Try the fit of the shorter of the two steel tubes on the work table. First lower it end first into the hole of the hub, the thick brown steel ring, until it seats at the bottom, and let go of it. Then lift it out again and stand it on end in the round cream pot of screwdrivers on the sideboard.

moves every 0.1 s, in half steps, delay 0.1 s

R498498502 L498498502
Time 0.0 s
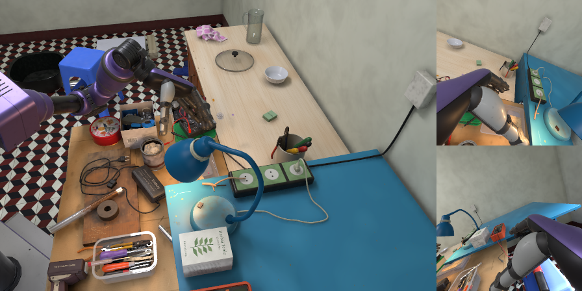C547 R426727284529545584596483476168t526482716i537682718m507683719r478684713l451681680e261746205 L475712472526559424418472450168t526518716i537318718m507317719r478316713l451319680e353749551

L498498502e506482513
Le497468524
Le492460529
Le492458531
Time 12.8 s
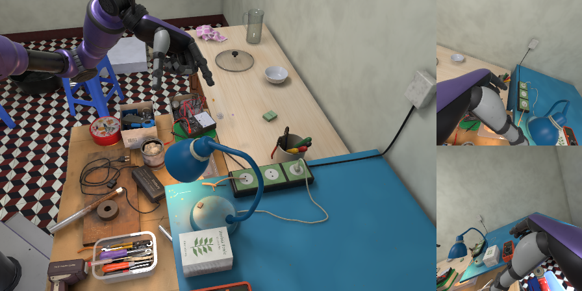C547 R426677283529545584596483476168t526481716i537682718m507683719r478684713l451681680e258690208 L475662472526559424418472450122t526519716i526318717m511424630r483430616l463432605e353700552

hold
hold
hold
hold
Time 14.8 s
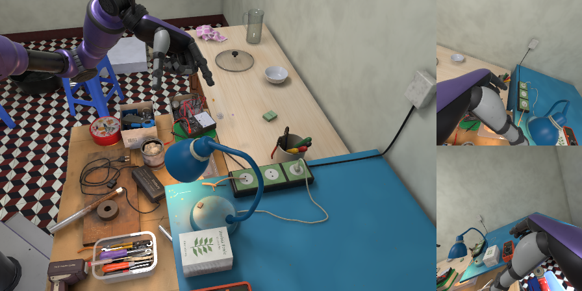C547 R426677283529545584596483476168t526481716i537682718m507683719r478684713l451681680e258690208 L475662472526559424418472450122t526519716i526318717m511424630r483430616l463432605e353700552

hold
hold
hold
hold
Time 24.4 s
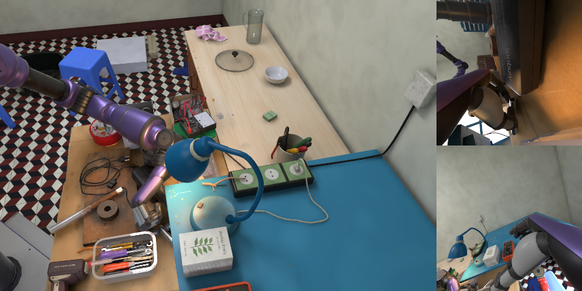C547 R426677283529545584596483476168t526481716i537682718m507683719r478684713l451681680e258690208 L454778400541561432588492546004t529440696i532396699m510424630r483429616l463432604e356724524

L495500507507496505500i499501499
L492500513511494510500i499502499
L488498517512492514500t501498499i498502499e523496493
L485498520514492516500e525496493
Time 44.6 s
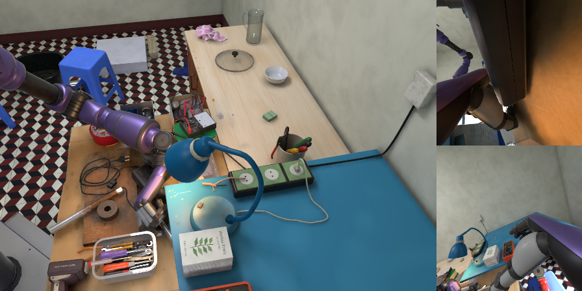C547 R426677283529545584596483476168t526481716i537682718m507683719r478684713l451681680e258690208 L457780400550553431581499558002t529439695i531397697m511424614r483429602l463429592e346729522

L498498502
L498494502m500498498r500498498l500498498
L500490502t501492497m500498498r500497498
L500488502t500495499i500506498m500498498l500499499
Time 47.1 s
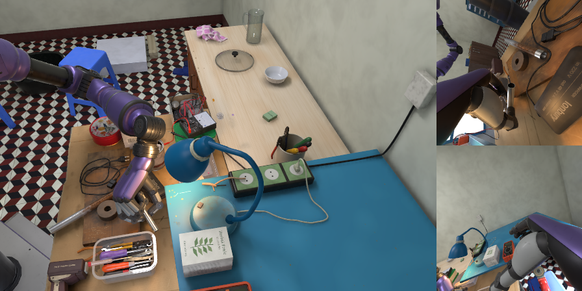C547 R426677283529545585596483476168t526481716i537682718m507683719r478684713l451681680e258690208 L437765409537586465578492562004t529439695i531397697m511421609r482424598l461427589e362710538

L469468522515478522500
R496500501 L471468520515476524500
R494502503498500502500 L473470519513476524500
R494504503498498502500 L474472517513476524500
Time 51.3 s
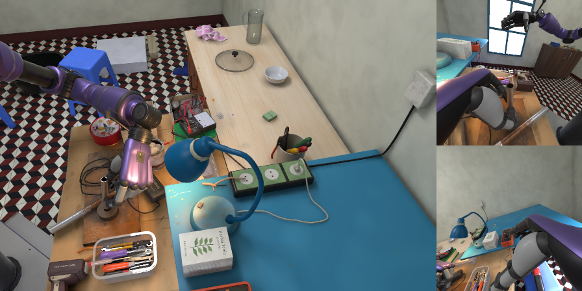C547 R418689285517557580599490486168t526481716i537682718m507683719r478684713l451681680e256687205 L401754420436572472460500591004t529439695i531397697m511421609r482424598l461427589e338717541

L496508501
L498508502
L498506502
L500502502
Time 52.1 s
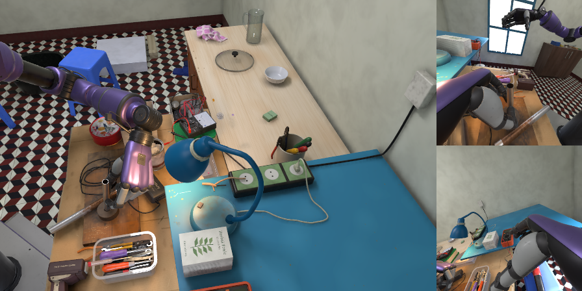C547 R418689285517557581599490486168t526481716i537682718m507683719r478684713l451681680e256687205 L402756420436572472459500591004t529439695i531397697m511421609r482424598l461427589e338718540

L496498501503500494500
L492498499503500492500
L492498499503500492500
L492500499503500492500
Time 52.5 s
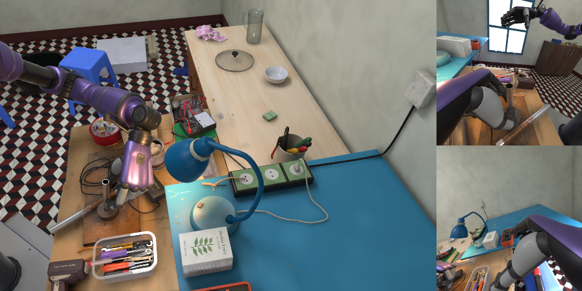C547 R418689285517557581599490486168t526481716i537682718m507683719r478684713l451681680e256687205 L401757420439575473459500591004t529439695i531397697m511421609r482424598l461427589e337717541

L494502499503500492500
L492502499501500494500
L492500499501500494500t502490496i501509497
L492500499503500492500
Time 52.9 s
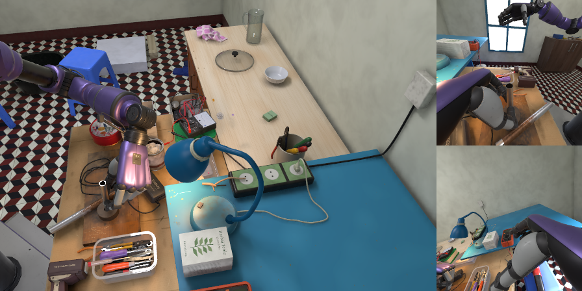C547 R418689285517557581599490486168t526481716i537682718m507683719r478684713l451681680e256687205 L400758420443578475459500591004t529439695i531397697m511421609r482424598l461427589e335716542

L492502497503500492500
L490504499503500494500
L490504499503500494500
L494504499501500494500
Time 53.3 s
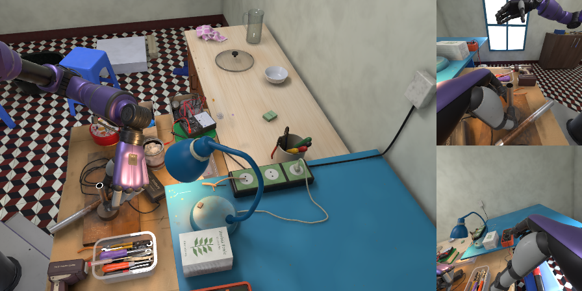C547 R418689285517557581599490486168t526481716i537682718m507683719r478684713l451681680e256687205 L399759419448582477459499591004t529439695i531397698m511421609r482424598l461427589e333716543

L498506500
L498508502
L498510502
L498508502
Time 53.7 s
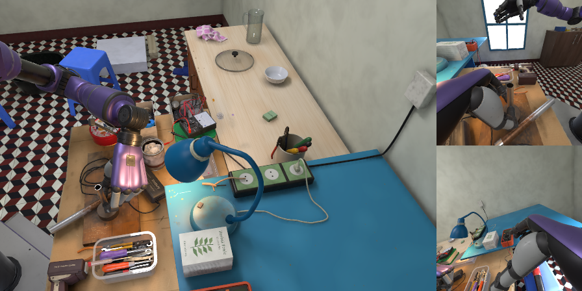C547 R418689285517557581599490486168t526481716i537682718m507683719r478684713l451681680e256687205 L399761419449583478459500591004t530439695i531397698m511421609r482424598l461427589e332716543

L498508502
L498508502
L498508502
L498508500
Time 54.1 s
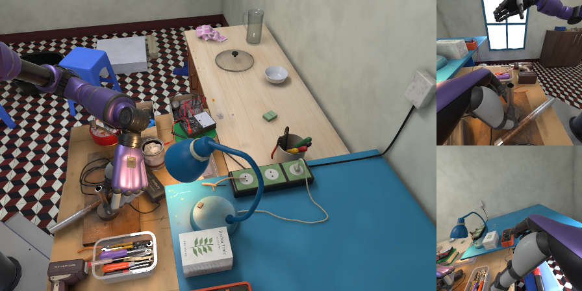C547 R418689285517557581599490486168t526481716i537682718m507683719r478684713l451681680e256687205 L399763419449583477459500591004t530439695i531397698m511421609r482424598l461427589e331717543

L498510500
R498498502 L498496502
hold
hold
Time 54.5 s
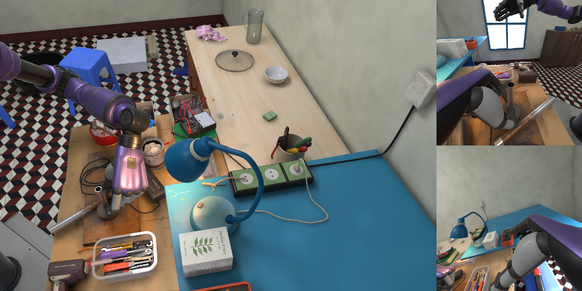C547 R418689285517557581599490486168t526481716i537682718m507683719r478684713l451681680e256687205 L399763419449583477459500591004t530439695i531397698m511421609r482424598l461427589e331716543

hold
hold
hold
Lt500495498i501505498
Lt500500499i500501500l500500501
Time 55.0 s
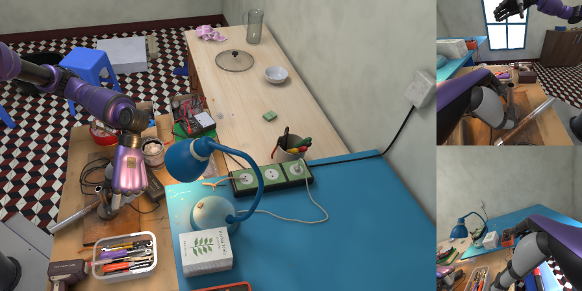C547 R418689285517557581599490486168t526481716i537682718m507683719r478684713l451681680e256687205 L399763419449583477459500591004t530439695i531397698m511421609r482424598l461427589e331716543

Lt500502500i500499500l500500501
Lt500503500i499497500l501500500
Lt500503500i499496499l501500500
R498498502 Lt500508500i499492499m500501505r500501503l501501503
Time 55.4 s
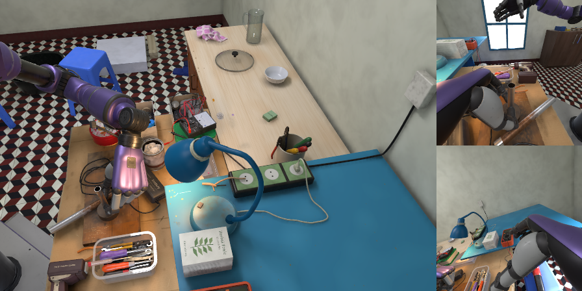C547 R418689285517557581599490486168t526481716i537682718m507683719r478684713l451681680e256687205 L399763419449583477459500591008t530442695i530395698m511421609r482424598l461427589e331716543

Lt500508501i499492500m500501510r500504510l502505505
Lm500501510r500502506l501502505
Lm500500511r501505507l501502508
Li500499500m500501509r501503506
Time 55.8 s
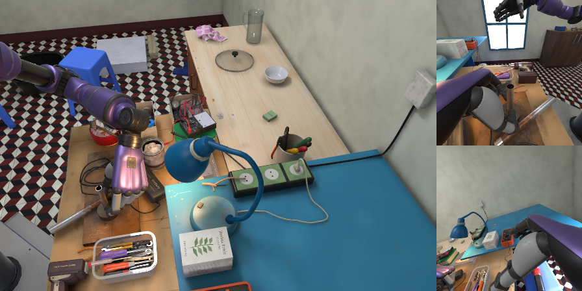C547 R418689285517557581599490486168t526481716i537682718m507683719r478684713l451681680e256687205 L399763419449583477459500591020t530450696i529386698m511422620r482427606l462430595e331716543

Lt499500500m500500504r500503506l501501507
Lm499500503r500500504l501500503
Lm499500503r500499503l501500503
Lr500499502
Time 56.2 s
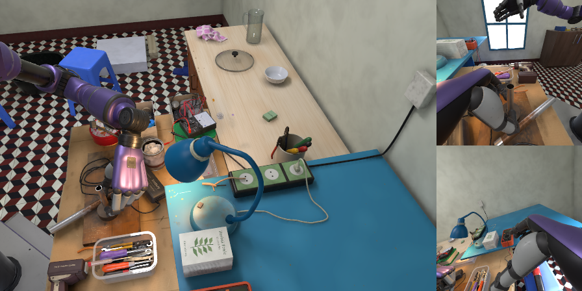C547 R418689285517557581599490486168t526481716i537682718m507683719r478684713l451681680e256687205 L399763419449583477459500591020t529451696i529385698m511423627r483431613l462431603e331716543

Lr499499502
Lm500500501
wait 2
L504494503m500500501
L511482508500496502500
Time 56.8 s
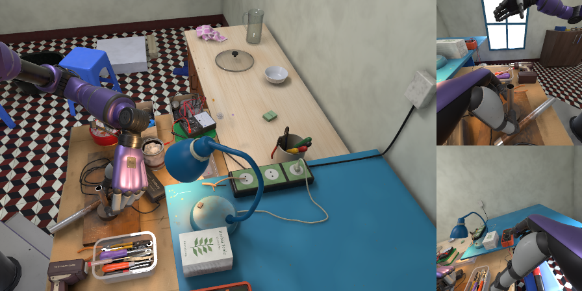C547 R418689285517557581599490486168t526481716i537682718m507683719r478684713l451681680e256687205 L399763419449583477459500591020t529450696i529385698m511424629r482430615l463431604e332716543

L518468513497492504500
L522454515497488504500
L518444515497486506500
L510440513497486508500
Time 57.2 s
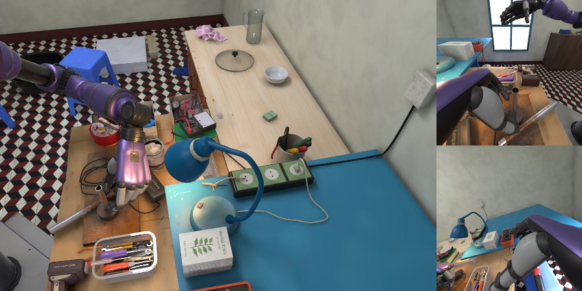C547 R418689285517557581599490486168t526481716i537682718m507683719r478684713l451681680e256687205 L404755421449581472452500588020t529450696i529385698m511424630r482430615l463431604e331715545

L502446512497486508500
L501454508497490508500
L499470504497494506500
L500488502
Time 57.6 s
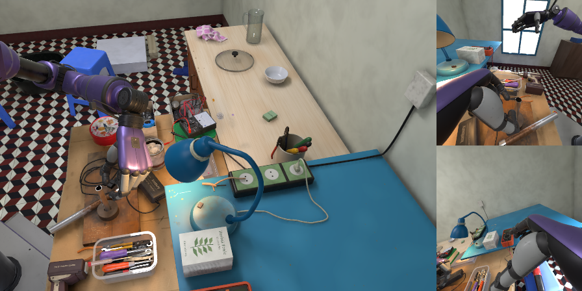C547 R418689285517557581599490487168t526481716i537682718m507683719r478684713l451681680e256687205 L405743423449579465443500582020t529450696i529385698m511424630r482430615l463431604e328713547

hold
hold
hold
L483500492t500496500i500504500
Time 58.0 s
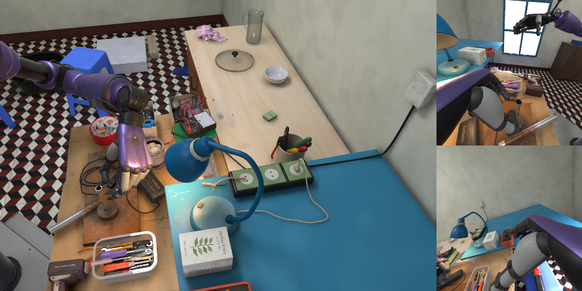C547 R418689285517557581599490486168t526481716i537682718m507683719r478684713l451681680e256687205 L405743423448578465443500582020t529450696i529385698m511424630r482430615l463431604e329713547

L470502484t500497499i500503499m500500499
L464504481498500500500t500497500i500504500m500500501
L468502484t501498499i501503498m500500499r500500499l500500499
L481502491t500499500i500502500m500499501r500500501l500501500
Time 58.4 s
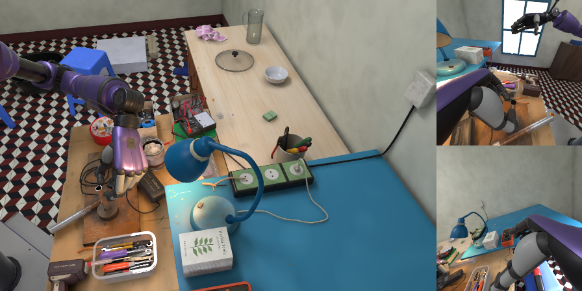C547 R418689285517557581599490486168t526481716i537682718m507683719r478684713l451681680e256687205 L399744420448578464443500582015t529447695i530388698m511424629r482430615l463431604e325714546

Lt500499500i500503499m500499499r500500499l501500499
Lt500502501i499499501m500500501r500500501l501500500
Lt500501500i500500501m500500501
L498498500t500497500i500504500l500500501
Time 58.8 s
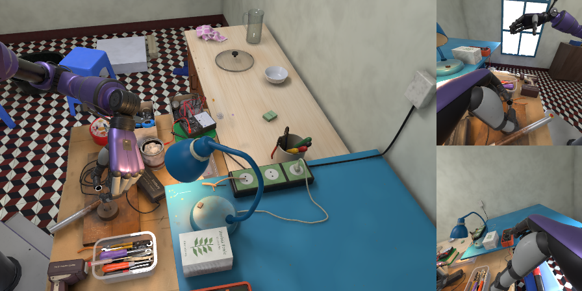C547 R418689285517557581599490486168t526481716i537682718m507683719r478684713l451681680e256687205 L398744419448578464443500582014t529447696i530389698m511424629r482430615l463431604e324715546

Lt500495500i501506500
Lt500495500i501506499
L498498502i501505500
Li500505500
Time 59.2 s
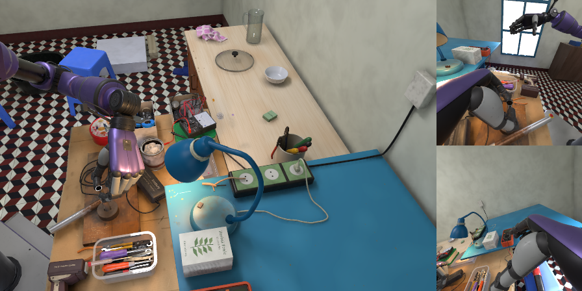C547 R418689285517557581599490486168t526481716i537682718m507683719r478684713l451681680e256687205 L398744419448578464443500582007t529442696i531394698m511424630r482430616l462431604e325715546

Lt500498500i500505500
Lt500501500i500502499
Lt501497498i501505497m500500496r500499496l501500497
Lt501493497i501508496m500501494r500500495l501499495
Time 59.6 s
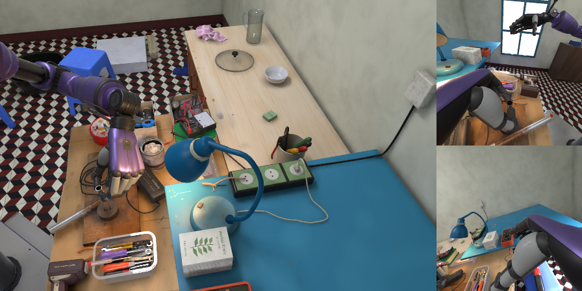C547 R418689285517557581599490486168t526481716i537682718m507683719r478684713l451681680e256687205 L398744419448578464443500582005t529442696i531397698m511424629r482430615l463431604e324715546

Lt501491497i501508496m500501494r500500495
Lt501490497i502509496m500500494r500500495l501499496
Lt501490497m500500494r500499495l501499496
Lm500500495r500499495l501499496
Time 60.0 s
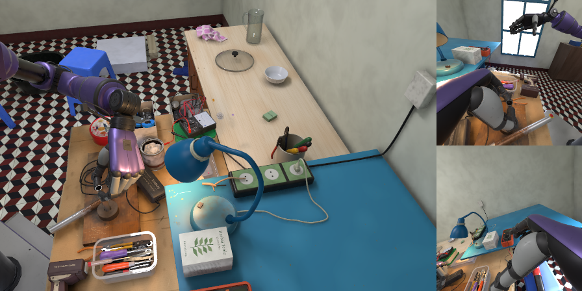C547 R418689285517557581599490486168t526481716i537682718m507683719r478684713l451681680e256687205 L398744419448578464443500582003t529441695i532398697m511424620r483430608l463430597e324715546

Lm500500495r500499495l501499496
Lm500500495r500499495l500499496
Lm500499495r500499495l500499496
L498490502m500499496l500499496e528506490
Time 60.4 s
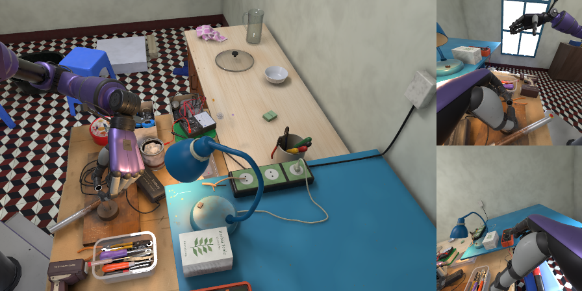C547 R418689285517557581599490486168t526481716i537682718m507683719r478684713l451681680e256687205 L398744419448578464443500582003t529440695i532398697m511424613r483429601l462428592e324715546

L498482502i501509496m500498497r499498497l500499497e531504492
L498470502e537500495
L498458502m500498499r499497499l500499499
L500444502
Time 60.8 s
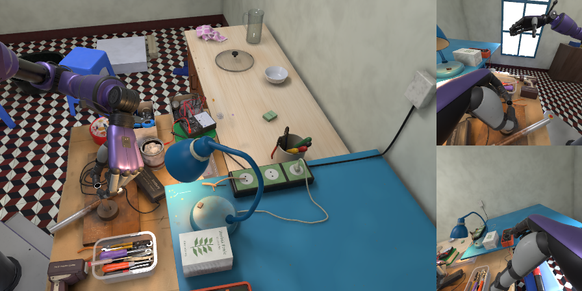C547 R418689285517557581599490486168t526481716i537682718m507683719r478684713l451681680e256687205 L398738419448578464443500582004t529440695i531398697m511422610r482427599l462427589e326714546

L504436503500500502500
L530438516500492502500
L558448532500486502500
L579464543500480502500
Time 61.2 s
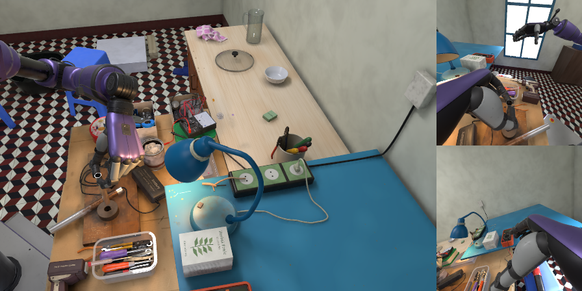C547 R418689285517557581599490486168t526481716i537682718m507683719r478684713l451681680e256687205 L405725422451578461438500578005t529440695i531398697m511421610r482425598l461426589e331711549

L591480546498476502500
L593486547498476502500
L593486547500474500500e542498491
L593486547502474498500
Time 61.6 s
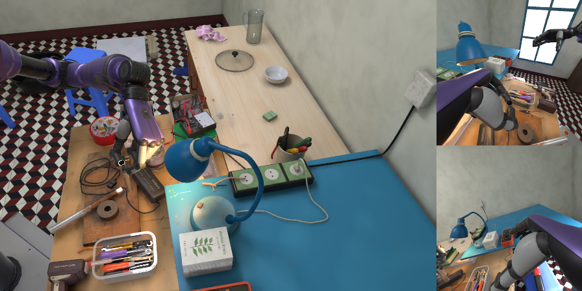C547 R418689285517557581598489486168t526481716i537682718m507683719r478684713l451681680e256687205 L426721432458577452424500565005t529440695i531398697m511421610r482425598l461426589e334711548

L592486549502474498500
L592484549500472498500
L593486547500472498500
L591486546503472496500
